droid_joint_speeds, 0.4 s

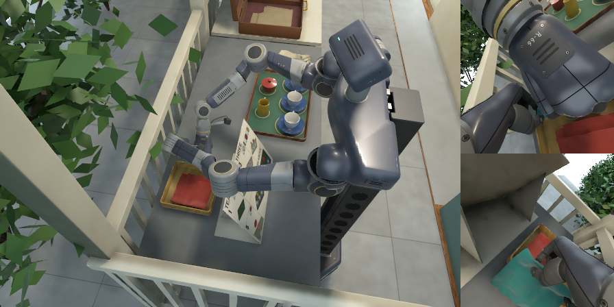R joints 16 85 -114 60 136 -52 -76, 513 0 100, -1 -3 -100, -17 99 -3, 0, tips 15 40 123, 16 55 125, 7 45 63, -10 43 56, -22 42 51. L joints 5 81 -109 36 129 -53 -66, 620 2 100, 2 10 -99, -15 98 10, 0, tips 16 -39 123, 17 -54 124, 7 -45 62, -10 -43 56, -22 -42 51. Torso joints 635. Base. Camera 260 743 1270, 12 -56 -82, -98 -20 0

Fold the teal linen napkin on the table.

[-0.12, -0.06, 0.02, -0.09, -0.03, 0.02, 0.04, 1.00, 0.000, 0.000, 0.000, 0.000, 0.000, 0.000, 0.000, 0.000, 0.000, 0.000, 0.000, 0.000, 0.000, 0.000, 0.000, 0.11, -0.03, 0.02, 0.05, -0.03, -0.01, -0.07, 0.99, 0.000, 0.000, 0.000, 0.000, 0.000, 0.000, 0.000, 0.000, 0.000, 0.000, 0.000, 0.000, 0.000, 0.000, 0.000, 0.000, 0.000, 0.000, 0.000]
